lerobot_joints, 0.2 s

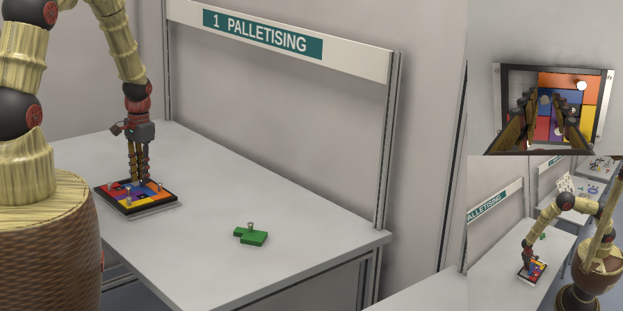R joints -61 26 38 89 0 27 26, 300 478 63, 0 0 -100, 56 -83 0, 26. Torso joints 350. Base. Camera 306 -1392 888, 14 92 -38, 99 -14 1
{"j1.pos": -60.5, "j2.pos": 25.7, "j3.pos": 38.3, "j4.pos": 88.8, "j5.pos": 0.1, "j6.pos": 26.9, "j7.pos": 26.2, "grip.pos": 20, "t1.pos": 349.6, "forward.pos": 0.0, "left.pos": 0.0, "turn_left.pos": 0.0}

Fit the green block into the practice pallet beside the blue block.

{"j1.pos": -59.7, "j2.pos": 23.5, "j3.pos": 37.9, "j4.pos": 90.2, "j5.pos": 0.2, "j6.pos": 28.0, "j7.pos": 25.8, "grip.pos": 27, "t1.pos": 349.6, "forward.pos": 0.2, "left.pos": 0.0, "turn_left.pos": 0.0}
